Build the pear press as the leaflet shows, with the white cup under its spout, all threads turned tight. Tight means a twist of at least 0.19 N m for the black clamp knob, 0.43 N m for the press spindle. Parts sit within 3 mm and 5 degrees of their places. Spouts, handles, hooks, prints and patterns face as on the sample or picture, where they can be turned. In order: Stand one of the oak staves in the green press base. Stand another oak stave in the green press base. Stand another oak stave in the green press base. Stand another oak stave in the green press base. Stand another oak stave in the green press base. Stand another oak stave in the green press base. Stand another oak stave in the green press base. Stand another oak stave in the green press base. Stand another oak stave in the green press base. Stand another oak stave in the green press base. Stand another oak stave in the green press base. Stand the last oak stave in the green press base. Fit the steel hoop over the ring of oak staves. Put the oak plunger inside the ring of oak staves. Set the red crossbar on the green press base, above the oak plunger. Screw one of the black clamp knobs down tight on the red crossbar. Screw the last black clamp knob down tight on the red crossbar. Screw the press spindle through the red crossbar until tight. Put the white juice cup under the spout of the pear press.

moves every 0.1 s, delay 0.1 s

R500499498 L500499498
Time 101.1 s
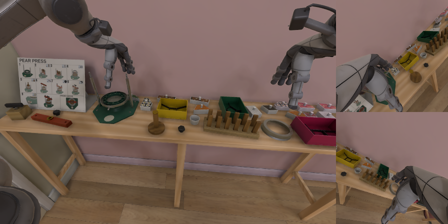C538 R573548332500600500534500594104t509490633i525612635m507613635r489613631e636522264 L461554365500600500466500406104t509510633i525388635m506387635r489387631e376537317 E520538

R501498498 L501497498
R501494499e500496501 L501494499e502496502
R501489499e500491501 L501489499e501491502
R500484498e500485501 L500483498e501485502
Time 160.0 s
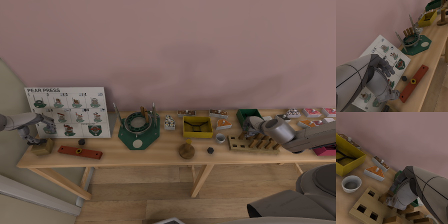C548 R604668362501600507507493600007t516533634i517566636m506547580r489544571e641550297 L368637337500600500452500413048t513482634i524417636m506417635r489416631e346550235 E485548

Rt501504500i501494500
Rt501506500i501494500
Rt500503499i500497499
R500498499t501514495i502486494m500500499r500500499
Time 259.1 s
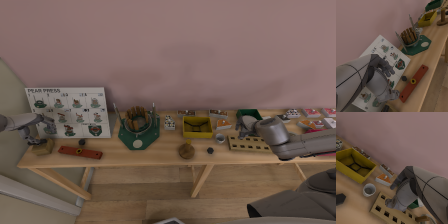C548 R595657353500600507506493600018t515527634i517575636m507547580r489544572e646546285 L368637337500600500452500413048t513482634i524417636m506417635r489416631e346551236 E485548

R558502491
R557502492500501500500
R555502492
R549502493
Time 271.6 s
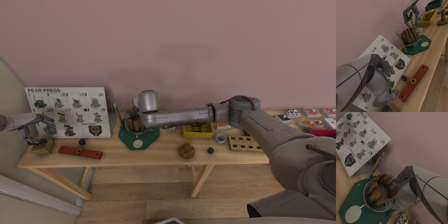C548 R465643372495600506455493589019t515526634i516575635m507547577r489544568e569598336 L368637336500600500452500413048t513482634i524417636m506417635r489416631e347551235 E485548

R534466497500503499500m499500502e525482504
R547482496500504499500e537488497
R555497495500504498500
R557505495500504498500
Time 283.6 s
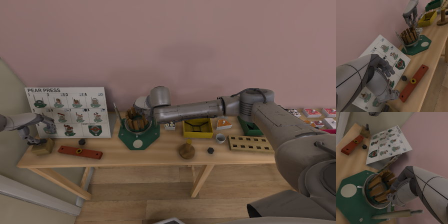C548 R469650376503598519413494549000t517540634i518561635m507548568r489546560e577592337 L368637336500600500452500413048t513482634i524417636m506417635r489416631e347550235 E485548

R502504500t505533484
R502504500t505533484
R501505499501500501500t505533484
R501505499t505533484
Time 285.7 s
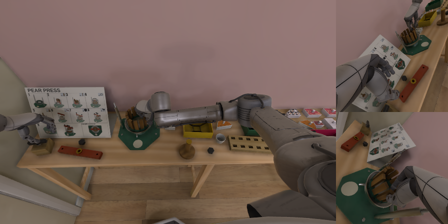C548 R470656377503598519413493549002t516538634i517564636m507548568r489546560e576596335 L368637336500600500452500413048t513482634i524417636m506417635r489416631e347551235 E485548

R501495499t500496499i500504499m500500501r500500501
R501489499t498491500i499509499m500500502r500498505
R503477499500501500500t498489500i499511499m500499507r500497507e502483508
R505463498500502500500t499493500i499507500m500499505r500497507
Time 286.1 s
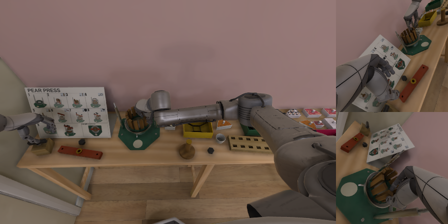C549 R470652376503598520414493550014t515530634i517572635m507548571r489544565e577594336 L368637336500600500452500413048t513482634i524417636m506417635r489416631e347550235 E485548

R514454497499503501500m500499507r500499506
R528456494499504501500t500499501m499500506
R543466491499506500500
R553481488499506500500r500500501
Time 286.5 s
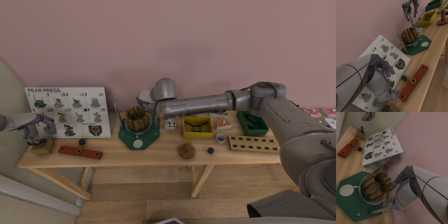C549 R477637375503598519416492554019t515526634i516575635m507547578r489543570e583586338 L369637336500600500452500413048t513482634i524417636m506417635r489416631e347551235 E485548

R559492487498506501500m500500501
R560498487498507501500e551489477
R560500488498508500500m500500501
R560500487498508500500
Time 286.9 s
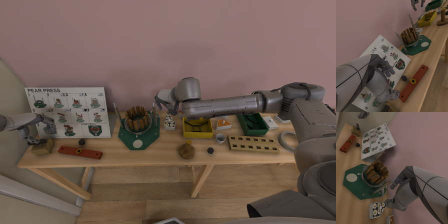C548 R499633370503598517421492561019t515526635i516575635m507547579r489543571e603582331 L368637336500600500452500413048t513482634i524417636m506417635r489416631e346551235 E485548

R561501487498508501500
R560500487499508501500
R560500487499508500500
R560500487498509500500e538471465
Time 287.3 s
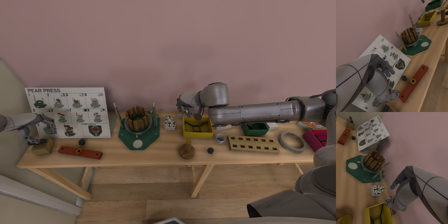C548 R526634365504599515430492571019t515526635i516575635m507547580r489543571e627573313 L368637336500600500452500413048t513482634i524417636m506417635r489416631e346551235 E485548

R560500488498509501500
R559500487498509501500
R559501487498509501500
R559502488498510501500
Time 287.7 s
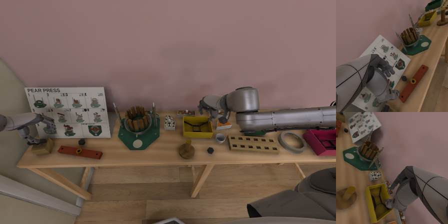C548 R547633360504599512438493578019t515526635i516575635m507547580r489543571e638563301 L368637337500600500452500413048t513482634i524417636m506417635r489416631e346551235 E485548

R559504490498510501500
R559507492499509501500
R559511493499509501500
R559513495498510501500
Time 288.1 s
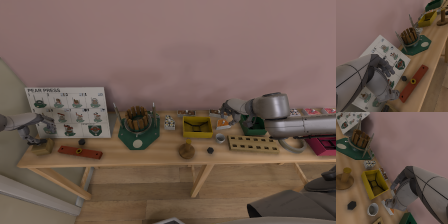C548 R574636357503600509451494587019t515526635i516575635m507547580r489543571e647544283 L368637337500600500452500413048t513482634i524417636m506417635r489416631e346551236 E485548

R558516497498510501500
R557518498498509501500
R557520499498509500500
R557521500499510501500
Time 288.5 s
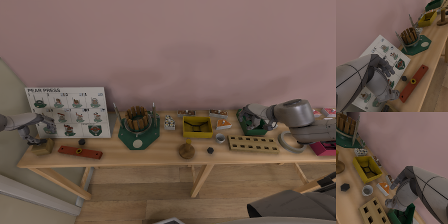C548 R595642356503600506461495592019t515526635i516575635m507547580r489543571e647538278 L368637337500600500452500413048t513482634i524417636m506417635r489416631e346551236 E485548

R556522501499509501500
R556522500499509501500
R556521500499509501500
R557522499499509501500
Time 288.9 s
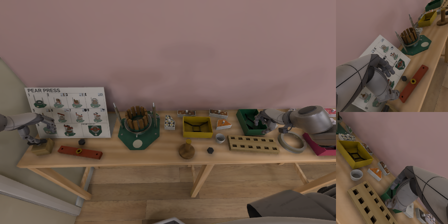C548 R617652357502600504474497596019t515526635i516575635m507547580r489543571e649543273 L368637337500600500452500413048t513482634i524417636m506417635r489416631e346551236 E485548

R556521500499508500500
R555521500499508500500
R555521501499507500500
R555521501499507500500
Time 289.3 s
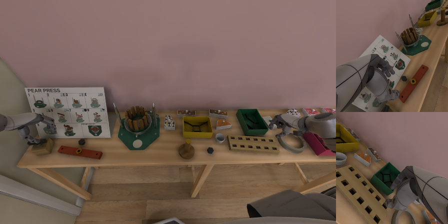C548 R643662357501600501486499599019t515526635i516575635m507547580r489543571e652557266 L368637337500600500452500413048t513482634i524417636m506417635r489416631e346551236 E485548

R555521501500507500500e498536498
R555521500500506500500e496539500
R552521500499505500500e493538505
R547519501499505500500
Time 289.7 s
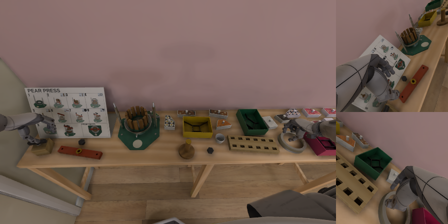C548 R665671358499600500494500600019t515526635i516575635m507547580r489543571e650572265 L368637337500600500452500413048t513482634i524417636m506417635r489416631e346551236 E485548

R535516501500504499500
R520514500
R507509499
R501505499
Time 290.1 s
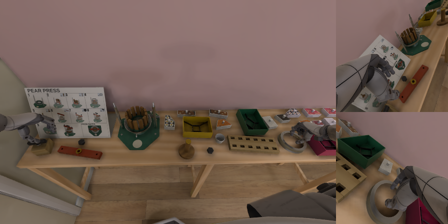C548 R675677358499600500497500600019t515526635i516575635m507547580r489543571e647580268 L368637337500600500452500413048t513482634i524417636m506417635r489416631e346551236 E485548

R500501499
hold
hold
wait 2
R499498499
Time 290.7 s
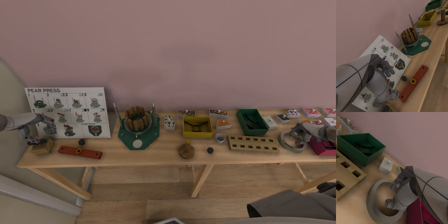C548 R676678358500600500498500600019t515526635i516575635m507547580r489543571e647582268 L368637337500600500452500413048t513482634i524417636m506417635r489416631e346551236 E485548

R498498499
R497498499
hold
hold
hold
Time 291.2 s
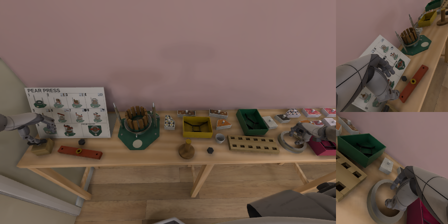C548 R675678358500600500498500600019t515526635i516575635m507547580r489543571e647582268 L368637337500600500452500413048t513482634i524417636m506417635r489416631e346551236 E485548

Ri500502501
Rt498488502i500517500m500501508r500500504
Rt494464498i500541493m498523532r498507525
Rt493448489i506555482m497564540r497542548
Rt494453482i508544480m500583523r498578539
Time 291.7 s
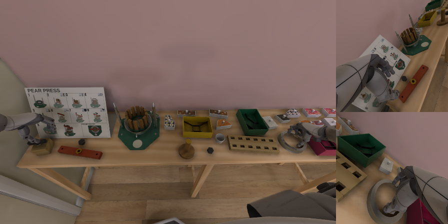C548 R675678358500600500498500600085t509492633i518616629m504571615r488552601e647582268 L368637337500600500452500413048t513482634i524417636m506417635r489416631e346551236 E485548

Rt497469483m502565501r501589509
Ri503511491m502531492
Rt500495494m501515493
Rt500498497r501507495
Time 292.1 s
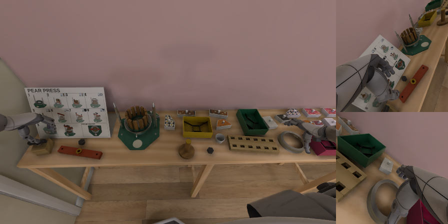C548 R675678358500600500498500600104t506462616i524642612m506638615r488640611e647582268 L368637337500600500452500413048t513482634i524417636m506417635r489416631e346551236 E485548

hold
R500500498t500501501i501497503m500497503r500497503
R500505497500501500500i500499501m500499501
R500510497t499508506i500496503m500497501
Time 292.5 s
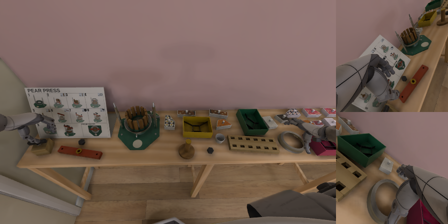C548 R675679358500600500498500600104t506462616i525641613m506640615r489640612e647582268 L368637337500600500452500413048t513482634i524417636m506417635r489416631e346551236 E485548

R500514497t500501501i500498502m500498502
R501515498t499503502i500497502m500498502
R500514498t500498498i500501500m500501500
R499509499t500498498i500500501m500500501
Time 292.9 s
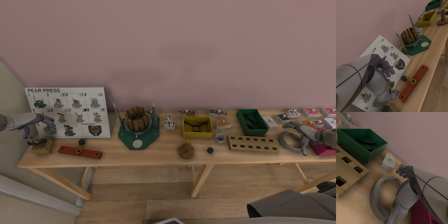C548 R675685358500600500498500600104t506465618i525638615m506639616r489639613e644589269 L368637337500600500452500413048t513482634i524417636m506417635r489416631e346551236 E485548

hold
Ri500499501
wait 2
Rt500503502i500496503m500497503r500497503
R500499499t501505504i500494505m500494505r500495504
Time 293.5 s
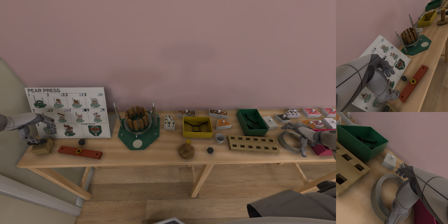C548 R675687358500600500498500600104t506463616i525638616m506639617r489639613e644590269 L368637337500600500452500413048t513482634i524417636m506417635r489416631e346551236 E485548

Rm500494505r500495504
Rt500504504i500495504m500494504r500495504
Rt500503504i500495504m500495504r500496504
Rt500505505i500496504m500495504r500496504
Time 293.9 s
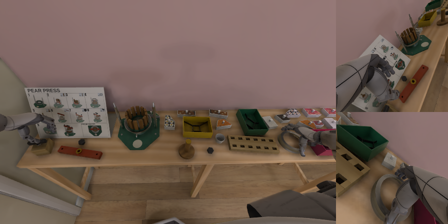C548 R675687358500600500498500600104t506468621i525632621m506632623r489633618e643590270 L368637337500600500452500413048t513482634i524417636m506417635r489416631e346551236 E485548

Rt500505504i500496504m500495504r500495504
Ri500495504m500495504r500495504
Rt500502500i500493504m500495503r500495504
Rt500502500i500493504m500495503r500495504
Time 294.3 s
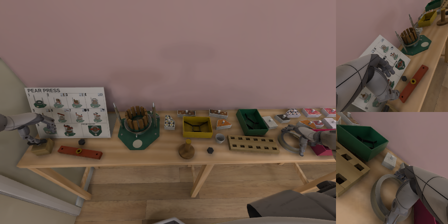C548 R675687358500600500498500600104t507474626i524626627m506626628r489627623e644590270 L368637337500600500452500413048t513482634i524417636m506417635r489416631e346551236 E485548

Rt500503500i500494503m500495503r500494504
Rt501505501i500497502m500495503r500494504
Rt500499500i500501499m500495503r500493503
Rt499508503i500495502m500497500
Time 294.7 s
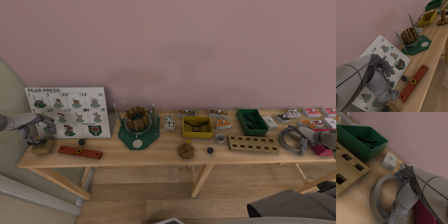C548 R675687358500600500498500600104t507478626i525621630m506620632r489619629e644590269 L368637337500600500452500413048t513482634i524417636m506417635r489416631e346551236 E485548

Rt499521506i500486504m500494500r500498501
Rt500536507i499481505m500490500r500496501
Rt499535507i499481505m500488502r500493502
Rt499532507r500492502
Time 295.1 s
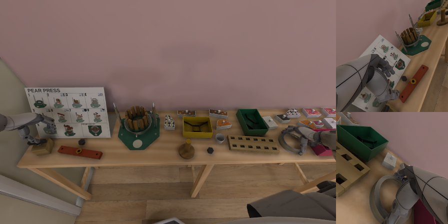C548 R675687358500600500498500600104t508481628i526619631m506620631r489618629e644590270 L368637337500600500452500413048t513482634i524417636m506417635r489416631e346551236 E485548

R500497499t499532506
R500491498t499532506
R497482499t499533506r501493502
R491470499t498532506
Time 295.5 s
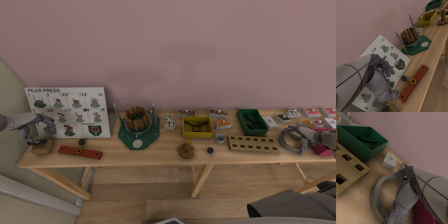C548 R675685357500600500498500600104t508481628i526619631m506620631r488617629e645586268 L368637337500600500452500413048t513482634i524417636m506417635r489416631e346551236 E485548

R479464500t498532506i497481505
R464464501t498531506r501492502
R452468501t498531506
R447471501t498531506
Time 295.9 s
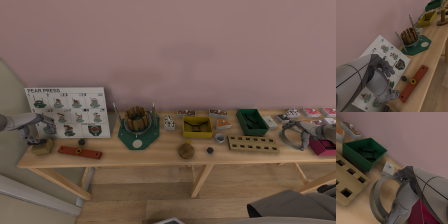C548 R665672358500600500499500600104t508481628i525619631m506620632r489618629e650568266 L368637337500600500452500412048t513482634i524417636m506417635r489416631e346551236 E485548

R446473502t498531506
R446474503t498531506
R446474502t498531506
R447473502t498531506
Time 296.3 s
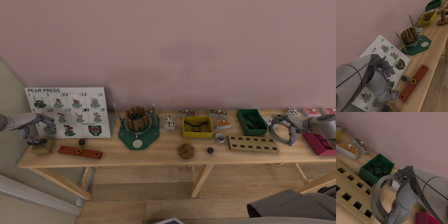C548 R646663359501600500499500600104t508481628i525619631m506620632r489618629e651555269 L368637337500600500452500413048t513482634i524417636m506417635r489416631e346551236 E485548

R447473501t497531506
R447472502t497531506m501487502r502492502
R448473501t497531506
R448473501t497531505m501487501
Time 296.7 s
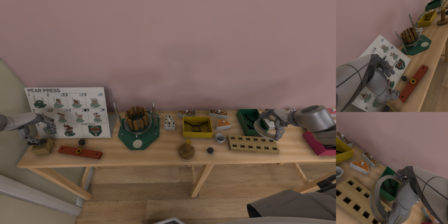C548 R622651361500600500499500600104t508480628i525619631m506620632r489617630e647539278 L368637337500600500452500413048t513482634i524417636m506417635r489416631e346551236 E485548

R448474500t497531505
R448474500t497531505
R447474501t497530506i497480505r501491502
R446474502t497530506
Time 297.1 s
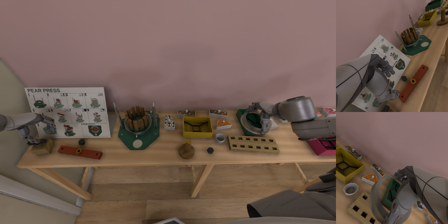C548 R603642361500600500499500600104t508481628i526619631m506620631r489618629e646537281 L368637337500600500452500413048t513482634i524417636m506417635r489416631e346551236 E485548

R446475502t497530506e496515518
R446476503t497531506r502492502e494518523
R446478503t497531506e491526527
R445481504t497531506e488532532
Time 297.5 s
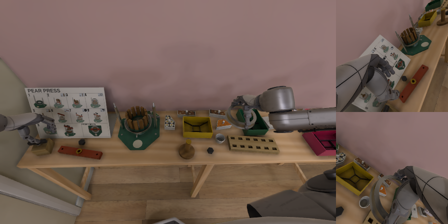C548 R579632363500600500499500600104t508480628i526619631m506620631r489617629e644545290 L368637337500600500452500413048t513482634i524417636m506417635r489416631e346551236 E485548

R444483505t497530506
R444486506t497530506i496481505
R443490506t497530506
R442493507t496530506
